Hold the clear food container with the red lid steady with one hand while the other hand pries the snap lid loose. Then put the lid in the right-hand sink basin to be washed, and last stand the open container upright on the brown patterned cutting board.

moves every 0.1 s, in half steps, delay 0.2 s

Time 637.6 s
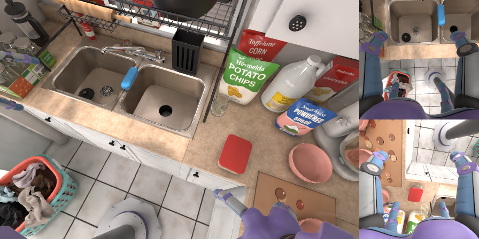C564 R540620234500600500445500583196t500390679i609500679m500609679r391500679 L360612343516590541589470533195t500610679i610500679m500390679r390500679

hold
R504502508504498501500 L508504503498500495500
R507508522508496503500 L518512509495502490500
R511512534513496505500 L529520515492504482500
R511514540517494506500 L535526520489504477500
R513518552521492508500 L545530523488504470500
R517522558523492508500 L547532524485502467500
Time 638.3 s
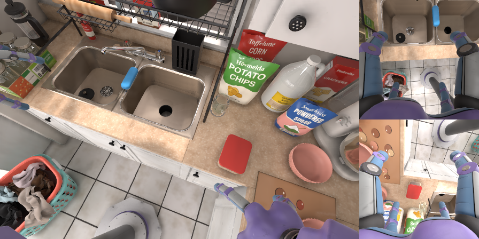C564 R542622241496600509442491581196t500390679i609500679m500609679r391500679 L365616346528590535586461533195t500610679i610500679m500390679r390500679

R517522564524494509500 L549534524483502466500
R519524569526494510500 L549534523485502467500
R518526571529492509500 L550532521485502467500
R518528573529492509500 L547532522485502465500
R518528573529494509500 L548532520485500465500
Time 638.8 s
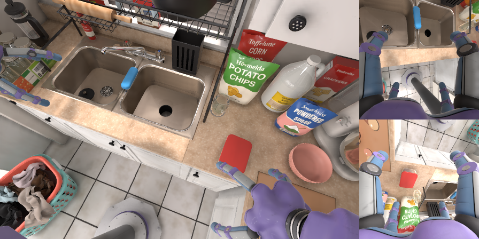C564 R546628258486594530438468572196t500390679i609500679m500609679r391500679 L379625351554581521571442539195t500610679i610500679m500390679r390500679

R520528572528496510500 L548532516485500465500
R518526571529494509500 L548532516485500465500
R518526573529494509500 L548534516485500465500
R517524568530496507500 L547534511485498465500
R517524568530498507500 L543532510488496464500
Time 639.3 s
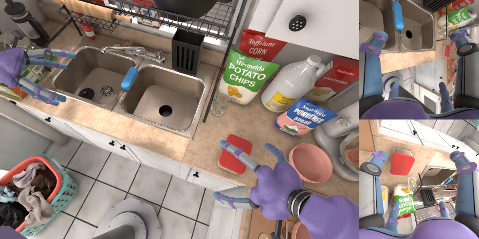C564 R551635278476582551438446557196t500390679i609500679m500609679r391500679 L393633355578562510550428548195t500610679i610500679m500390679r390500679

R515524563530498505500 L540532506488496464500
R514524561532498506500 L535532504490494464500
R514526554530498505500 L532530499490492464500
R512524547531500503500 L527526495490488464500
R512522543532500501500 L522524491489486466500
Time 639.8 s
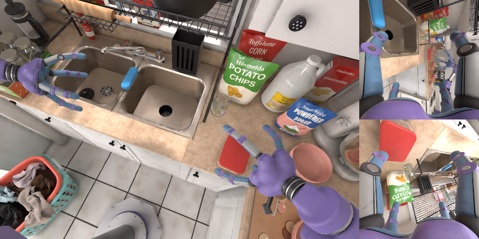C564 R555641295469564570440429538196t500390679i609500679m500609679r391500679 L404640356594534509523422558195t500610679i610500679m500390679r390500679

R510522536532502501500 L516522487489484466500
R508520531531504503500 L512518485490482469500
R508518524530506500500 L509514482490480471500
R508516518530508500500 L508510479488480474500
R507514515530510500500 L506510479488480476500
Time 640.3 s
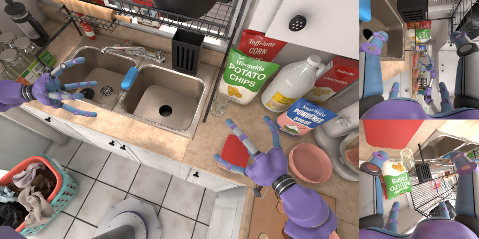C564 R557646305470542586442421518196t500390679i609500679m500609679r391500679 L408645353597506522490426567195t500610679i610500679m500390679r390500679

R507512511529510498500 L503506480488478481500
R504510508529512498500 L505504481487478484500
R503508503527514497500 L508504479485480488500
R502508501527516497500 L507502481485482490500
R501508498524518498500 L507502481483482494500
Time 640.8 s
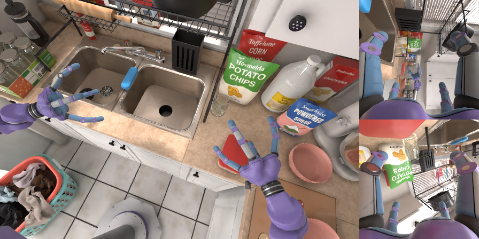C564 R559648308479518596441419503196t500390679i609500679m500609679r391500679 L409646349591494540465438570195t500610679i610500679m500390679r390500679

R500508496520520499500 L509502482480484497500
R498504495516520497500 L511502483479486499500
R498502493512520496500 L510502485481486499500
R498502493508520496500 L513502488480488501500
R496502492505520498500 L519504488478492502500
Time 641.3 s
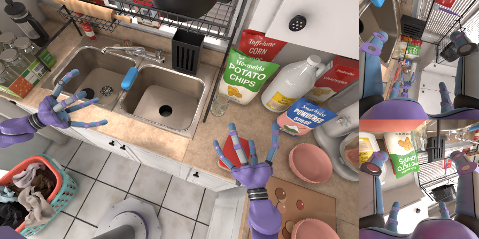C564 R559649307497502600439421499196t500390679i609500679m500609679r391500679 L411647345584499554452452574195t500610679i610500679m500390679r390500679

R498502493503520499500 L524506488475498505500
R499502491498520499500 L529508485472502507500
R498500493496520500500 L532506488473506505500
R498500495492518499500 L535506492473510505500
R500502496487518500500 L541506494473514505500
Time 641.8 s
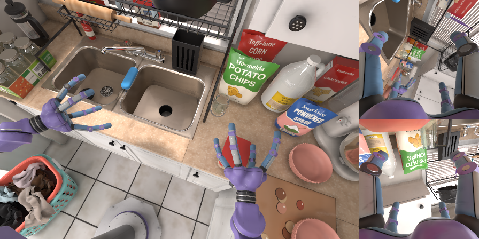C564 R560649305515501599438422510196t500390679i609500679m500609679r391500679 L417649342583514554452468581195t500610679i610500679m500390679r390500679

R500502494485518501500 L546506496473518503500
R498500495483516500500 L551508500472522500500
R498500495479514499500 L555508501474526501500
R498502495477512500500 L561510503474528501500
R496502492476510502500 L564512507474528501500
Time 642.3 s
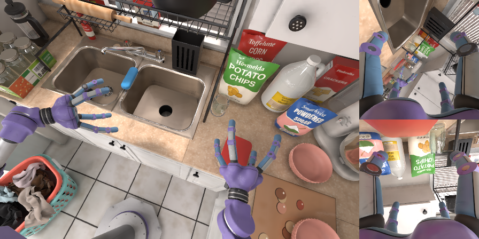C564 R560650303531514594441425530196t500390679i609500679m500609679r391500679 L430651340590527534468488594195t500610679i610500679m500390679r390500679

R497502490473508503500 L566514505473530503500
R500504489473508505500 L569514504475530504500
R502508490472506507500 L571516505475530504500
R500512487472504507500 L573518504475528505500
R500514487474504507500 L574516502475528505500
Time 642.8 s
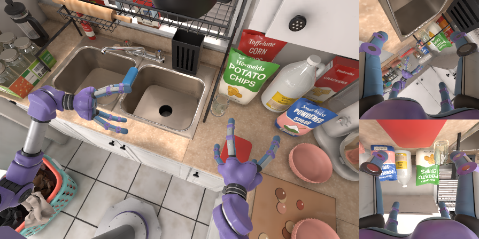C564 R560652300537537585446434552196t500390679i609500679m500609679r391500679 L449655340595532502494511599195t500610679i610500679m500390679r390500679

R501518485478504509500 L577516501476528506500
R502518488482502508500 L578516503476528508500
R502518488482500508500 L580516502476528508500
R500516489484500509500 L581514500476528508500
R499516491486500508500 L583514501476526508500
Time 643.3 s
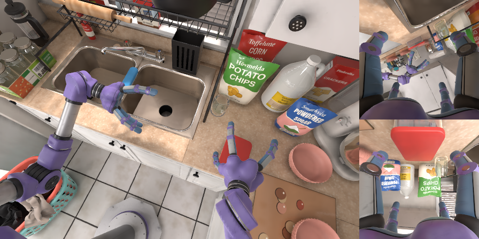C564 R560658296536555575452442566196t500390679i609500679m500609679r391500679 L469659339589533470519534592195t500610679i610500679m500390679r390500679

R498514493489500507500 L581512500476524508500
R498510495492500505500 L576512496478522507500
R498506495494500504500 L568508495478518507500
L562508493479514505500
L554508492482512504500
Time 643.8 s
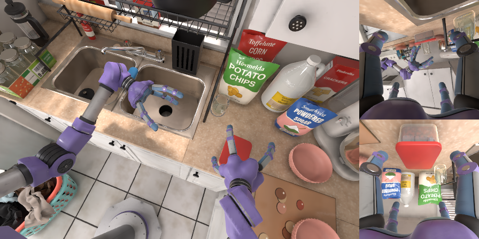C564 R559661294533564570455445571196t500390679i609500679m500609679r391500679 L488662338578529445535553577195t500610679i610500679m500390679r390500679

L544508491485508505500
L534504489487506506500
L528506489488504504500
L521504491490502503500
L516504491493502502500
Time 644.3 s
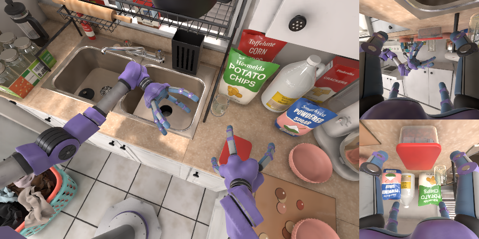C564 R559661294532564569455446571196t500390679i609500679m500609679r391500679 L500663334571521433541566563195t500610679i610500679m500390679r390500679

L511502493497502503500
L505500498499500502500
L500500500
hold
hold
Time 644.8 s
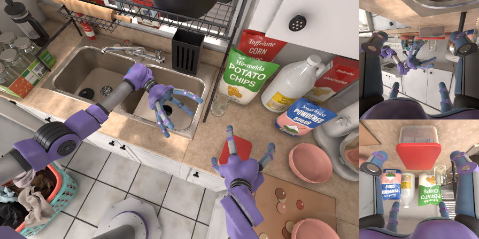C564 R559661294532564569455446571196t500390679i609500679m500609679r391500679 L503664332569519431541569560195t500610679i610500679m500390679r390500679

hold
R502512501506500496500t500506500i494500500m500494500r506500500
R501524503514500492500t500512500i488500500m500488500r512500500
R501534503521500491500t500511500i489500500m500489500r511500500
R501538503523500489500t500509500i489500500m500489500r511500500
R504542508523500489500t500506500i489500500m500489500r511500500
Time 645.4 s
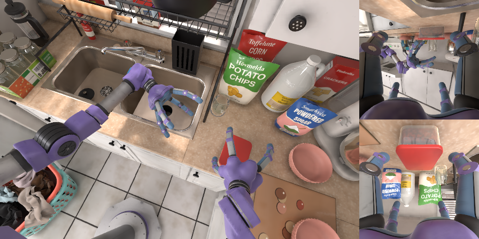C564 R560664295535559573453443568181t500399679i600500679m500600679r400500679 L503664332569519431540569560195t500610679i610500679m500390679r390500679

R507542515522498491500t500505500i489500500m500489500r511500500
R511538523521498491500t500505500i502500500m500489500r511500500
R512534526518500492500t500494500m500489500r511500500
R510530525515502493500m500489500r511500500
R509524521512500496500m500489500r511500500
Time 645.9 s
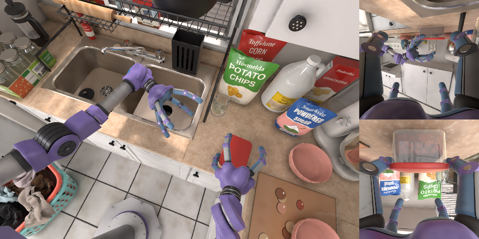C564 R562674299538540583447435555156t500409679i591500679m500584679r416500679 L503664332570519431540569560195t500610679i610500679m500390679r390500679

R506514513507500498500m500489500r511500500
Rm500488500r511500500
Rm500488500r512500500
Rt500511500i497500500m500498499r502500499
Rt500516500i490500501m500496499r505500499
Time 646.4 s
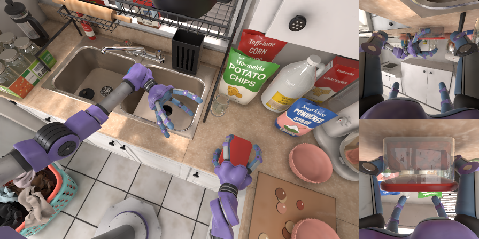C564 R563678303540533586446433551147t500401679i595500679m500567679r433500679 L503664332569519431540569560195t500610679i610500679m500390679r390500679

Rt500517500i491500500m500496500r504500500
Rt500516499i490500499
Rt500501499i491500499
Rt500502500i498499500m500498499r503500499
Rt500505500i493498501m500493498r507500498
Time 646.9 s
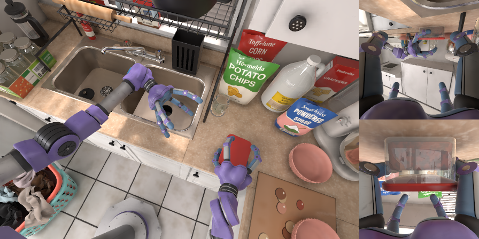C564 R564678303540533586446433551121t500420679i586501679m500560679r440500679 L503664332569519431540569560195t500610679i610500679m500390679r390500679

Rt500511501i489498502m500489498r511500498
Rt500510500i488498501
Rt500512500i485498500m500491499r509500499
Ri484496500
Rt500510500i486496500
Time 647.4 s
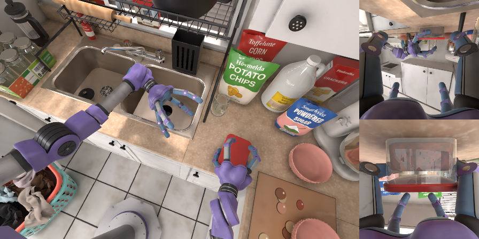C564 R563678303540533586446433551109t500421679i585503679m500550677r450500677 L503664332569519431540569560195t500610679i610500679m500390679r390500679

Ri486494500
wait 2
R500496500
hold
R500496500
hold
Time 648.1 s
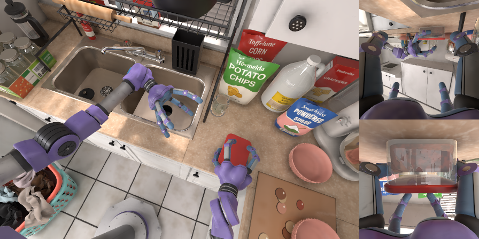C564 R564678303540533586446433551104t500422679i584504679m500545676r455500676 L503664332569519431540569560195t500610679i610500679m500390679r390500679

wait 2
R489484507500494500500
R478472513500486500500
R469472520500478500500
R466480524500474500500
R461488526500470500500
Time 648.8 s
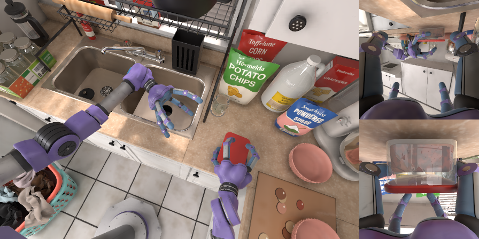C564 R560674305534533588443433547104t500422679i584504679m500545676r455500676 L503664332569519431540569560195t500610679i610500679m500390679r390500679

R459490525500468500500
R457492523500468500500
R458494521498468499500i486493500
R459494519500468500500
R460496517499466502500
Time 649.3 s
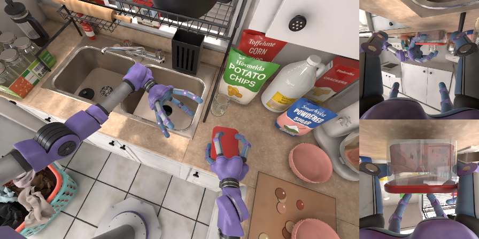C564 R549672312509533594432433530104t500422679i584504679m500545676r455500676 L503664332569519431540569560195t500610679i610500679m500390679r390500679

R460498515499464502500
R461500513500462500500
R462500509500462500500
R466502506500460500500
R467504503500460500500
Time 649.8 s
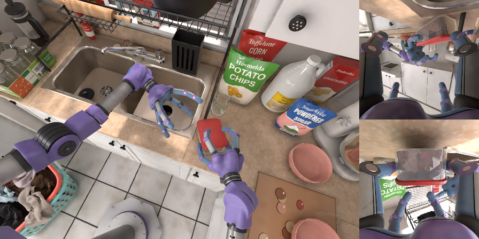C564 R538671316483533593426433510104t500422679i585503679m500545676r455500676 L503664332569519431540569560195t500610679i610500679m500390679r390500679

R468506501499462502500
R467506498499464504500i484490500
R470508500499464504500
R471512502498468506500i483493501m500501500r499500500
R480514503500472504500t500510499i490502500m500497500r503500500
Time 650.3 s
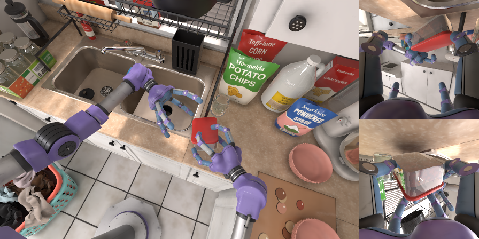C564 R529672315452534581426435483104t500422679i581502679m500545676r455500676 L503664332569519431540569560195t500610679i610500679m500390679r390500679

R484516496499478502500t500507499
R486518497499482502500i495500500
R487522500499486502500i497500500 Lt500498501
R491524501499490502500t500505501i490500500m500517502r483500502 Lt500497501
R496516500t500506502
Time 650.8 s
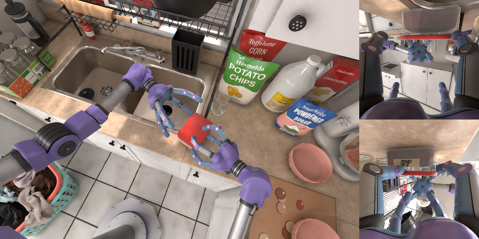C564 R523675314436533569432434469088t500435678i569500679m500543676r457500676 L503664333570520431540569561195t500612678i610500679m500390679r390500679

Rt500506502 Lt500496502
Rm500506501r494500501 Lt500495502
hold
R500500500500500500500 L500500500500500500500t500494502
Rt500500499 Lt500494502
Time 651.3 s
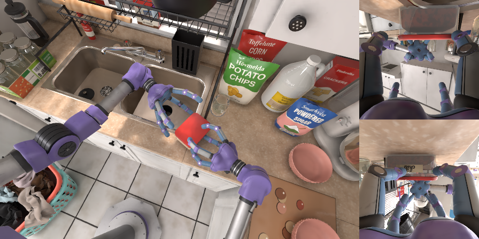C564 R523678314434533567433434467098t500442679i560500679m500559678r441500678 L503664333570521432539569561195t500612678i610500679m500390679r390500679

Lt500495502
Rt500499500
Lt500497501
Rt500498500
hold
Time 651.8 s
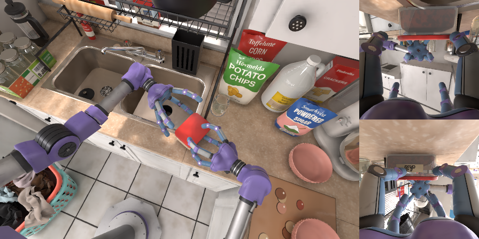C564 R523677314434533568433434467099t500442679i560500679m500560679r440500679 L503664334571521432539568562195t500609679i610500679m500390679r390500679

R501500498t500491500i507500500m500507500r493500500 L497500497497502501500t500498501
R507498494500502500500t500477500i519500500m500519500r481500500 L487502500492502505500t500499500
R513496488t500468499i530500500m500530500r470500500 L478504501488500510500
R517494483498504499500t500465500i536500500m500536500r464500500 L472504500484500513500t500501499
R520492482498506499500t500474501i531500500m500531500r469500500 L469504497479500516500t500502499
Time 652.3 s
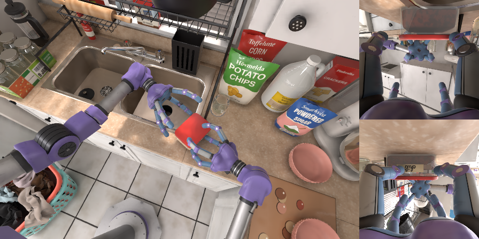C564 R523677314435533568433434468116t500431679i567500679m500567679r433500679 L502664333570521431538570560195t500607680i610500679m500390679r390500679

R523490479498506499500i520500499m500520499r480500499 L470502493476500519500t500502499
R525488477498508499500t500493500i509500499m500509499r491500499 L474506488475500521500t500502500
R525488477496510499500t500495498 L480504484478500520500
R525486477495512496500t500496499 L485506482479502516500
R525484479495514496500t500499500i501500500r499500500 L489504483482502515500
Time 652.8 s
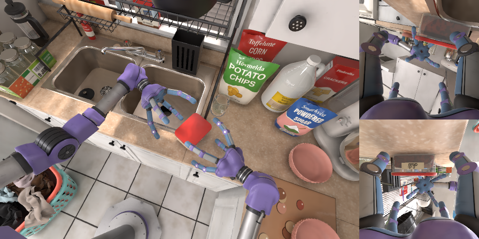C564 R530675308439535571430434474196t500391680i609500679m500609679r391500679 L494665332567518428523587544195t500610679i610500679m500390679r390500679

R523484479494516498500t500501500 L493504485484502513500
R520484482494516498500 L495502483488500510500
R521486484495516496500 L503502482490500509500
R521486484497516497500 L510502478494502504500
R519486484496516499500 L520500475497506501500
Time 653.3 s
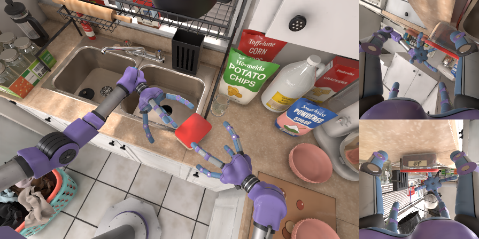C564 R536671303451541577425435487196t500390679i610500679m500609679r390500679 L492666327565516426511595530195t500610679i610500679m500390679r390500679

R516486485494516498500 L522500470500508500500
R513486488494516498500 L520500469500508500500
R511486487495516496500 L518502468500508500500
R508488490495516496500 L520500469500510500500
R503488491496518499500 L523500468500510500500t500499500
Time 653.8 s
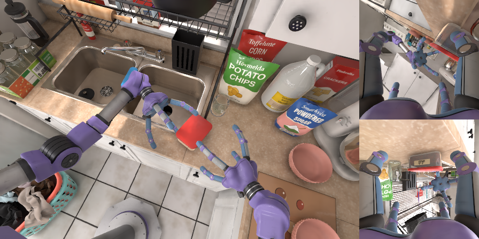C564 R541667299462545581423436500196t500390679i610500679m500609679r390500679 L496666321561516423511595528195t500610679i610500679m500390679r390500679

R498490493496518499500 L522502470500510500500
R493492495496516499500 L522500470500510500500
R487494500496516499500 L521498473500508500500
R481496499496516499500 L517500477500508500500
R474496501498516499500 L512500485500506500500
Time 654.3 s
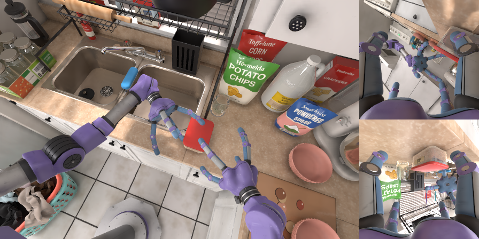C564 R542665297478550584423438516196t500390679i610500679m500609679r390500679 L502666311553516417514595527195t500610679i610500679m500390679r390500679

R473498503498516499500 L495496507
R473496505498514499500 L478492530503500499500
R473496505500514500500 L465490549506500500500
R475498505500514500500 L462492556511498500500
R475500504498514499500 L462492563517496494500
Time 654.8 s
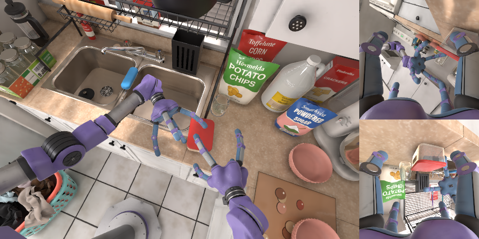C564 R535664298490552585426439528196t500390679i610500679m500609679r390500679 L500665313551516415515595527195t500609679i610500679m500390679r390500679

R477498504498512499500 L467494565522494487500
R479498505498512499500 L483494558525492484500
R479500505500512500500 L497498548524492481500
R482500504500510500500 L507496539522492480500
R482500504498508499500 L511496534521492482500
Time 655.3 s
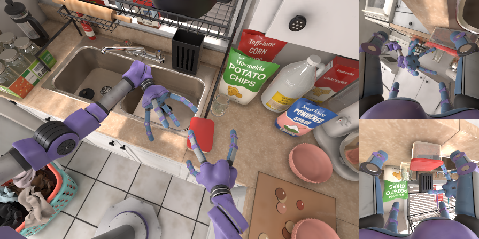C564 R530663299500552585430439538196t500390679i610500679m500609679r390500679 L493664329557526422522587545195t500609679i610500679m500390679r390500679

R483500505498508499500 L514498526519492484500
R484500503500508500500 L513498522516494485500
R487498501500508500500 L513500516514496486500
R489498502500506500500 L512498513510496489500
R490498503500506500500 L511500510510496491500
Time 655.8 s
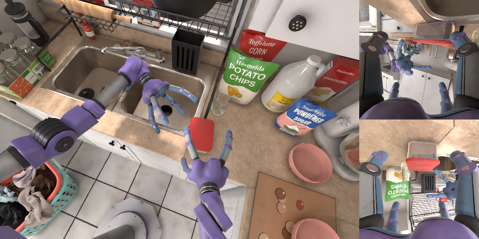C564 R525663300507553585433440543196t500390679i610500679m500609679r390500679 L496663337565529430532573560195t500609679i610500679m500390679r390500679

R493500502 L509498510507496494500
R496500500498502499500 L505500504503498497500
hold
hold
hold
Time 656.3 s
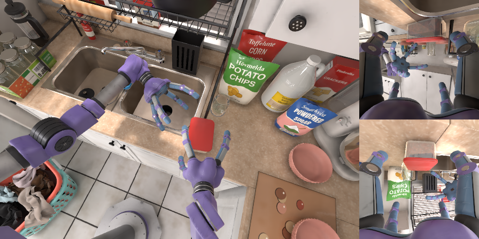C564 R523663301510553584434440546196t500390679i610500679m500609679r390500679 L499663339568529433535567565195t500609679i610500679m500390679r390500679

hold
hold
R499504502
hold
hold
hold
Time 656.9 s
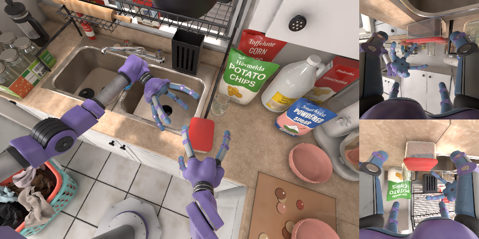C564 R523664301510553584434440546196t500390679i610500679m500609679r390500679 L499663339569529433535567565195t500609679i610500679m500390679r390500679

R500508517506502500500t500509500i491500500m500492500r509500500
R501518537511504498500t500513500i488500500m500488500r512500500
R501526549516508497500t500511500i489500500m500489500r511500500
R503530555518508498500t500508500i490500500m500490500r510500500
R503534555516506497500t500505500i489500500m500489500r511500500
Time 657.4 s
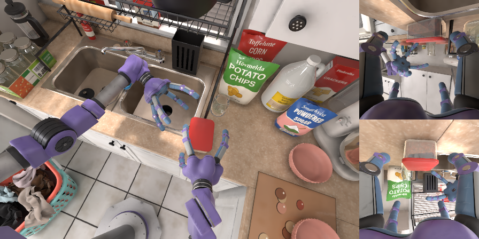C564 R524666306512548587435438544179t500401679i600500679m500599679r400500679 L499663339569529433535567565195t500609679i610500679m500390679r390500679

R506534553514506497500t500505500i489500500m500489500r511500500
R506530547513504499500t500506500i496500500m500489500r510500500
R507528539511502498500t500507500i505500500m500489500r511500500
R506524530509502499500t500508500m500489500r511500500
R504520525507502498500t500508500m500489500r511500500
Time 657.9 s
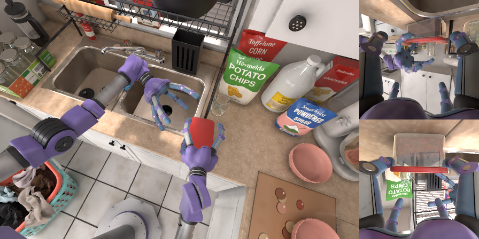C564 R525674320516536592435434538153t500411679i588500679m500584679r416500679 L499663339569529433535567565195t500609679i610500679m500390679r390500679

R503512514t500502500m500489500r511500500
R502504505t500495500m500488500r511500500
Ri501500500m500488500r512500500
Rt500503500i497500500m500498499r502500499
Rt500511500i490500501m500495499r505500499
